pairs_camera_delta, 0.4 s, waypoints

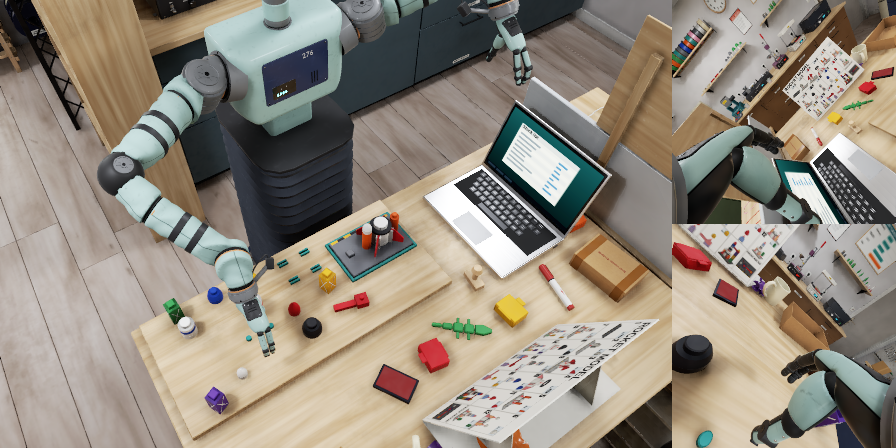R -162 252 1270, 4 63 78, 39 71 -59, 67, tips 13 -1 105, 18 79 105, 3 79 105. L 381 -350 1272, 2 60 80, -56 -66 50, 81, tips 13 10 103, 18 -89 104, 3 -90 105. Base. Camera 1254, -2 -60 -80

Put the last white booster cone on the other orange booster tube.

R: position x=-55 y=+63 z=-24 rotation rx=-0.1 ry=+3.6 rz=+5.2 thumb thumb_x=+0 thumb_y=-1 thumb_z=+0 index index_x=+0 index_y=+0 index_z=+0 middle middle_x=+0 middle_y=+0 middle_z=+0 | L: position x=+0 y=+0 z=+0 rotation rx=+0.0 ry=+0.0 rz=+0.0 | base forward=+0 left=+0 turn_left=+0.0
